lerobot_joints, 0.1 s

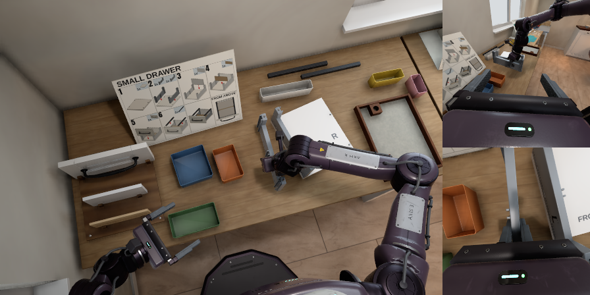R joints 76 42 -97 102 -65 -30 -35, 511 -157 78, 33 -1 -94, -2 -100 0, 16. L joints -36 42 45 139 -68 31 -133, 338 182 313, 35 -90 -27, -93 -36 0, 110. Torso joints 786. Base. Camera 207 117 1261, 32 -9 -94, -25 -97 1
{"right_j1.pos": 75.7, "right_j2.pos": 42.3, "right_j3.pos": -96.6, "right_j4.pos": 101.8, "right_j5.pos": -64.7, "right_j6.pos": -30.3, "right_j7.pos": -34.5, "right_grip.pos": 14, "left_j1.pos": -35.9, "left_j2.pos": 41.5, "left_j3.pos": 45.4, "left_j4.pos": 138.9, "left_j5.pos": -67.6, "left_j6.pos": 31.1, "left_j7.pos": -132.9, "left_grip.pos": 100, "t1.pos": 786.4, "forward.pos": 0.0, "left.pos": 0.0, "turn_left.pos": 0.0}

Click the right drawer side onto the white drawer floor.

{"right_j1.pos": 75.6, "right_j2.pos": 42.4, "right_j3.pos": -96.6, "right_j4.pos": 102.0, "right_j5.pos": -64.5, "right_j6.pos": -30.8, "right_j7.pos": -34.5, "right_grip.pos": 0, "left_j1.pos": -35.9, "left_j2.pos": 41.5, "left_j3.pos": 45.5, "left_j4.pos": 138.9, "left_j5.pos": -67.6, "left_j6.pos": 31.2, "left_j7.pos": -132.9, "left_grip.pos": 100, "t1.pos": 786.5, "forward.pos": 0.0, "left.pos": -0.1, "turn_left.pos": 0.0}
